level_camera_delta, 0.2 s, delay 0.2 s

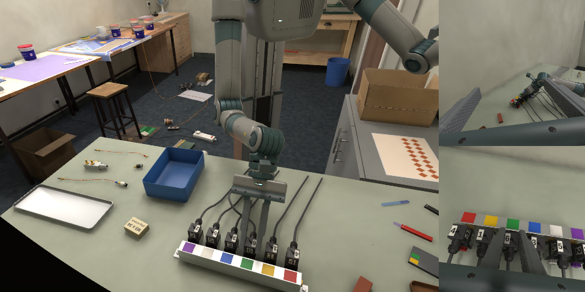R 54 560 367, -19 75 -63, -95 0 30, 27. L 523 146 570, -84 22 -50, -51 -2 86, 128. Camera 1487, -2 58 82, 100 4 0

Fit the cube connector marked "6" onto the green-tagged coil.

R501499501500500500515 L500500501500500500500
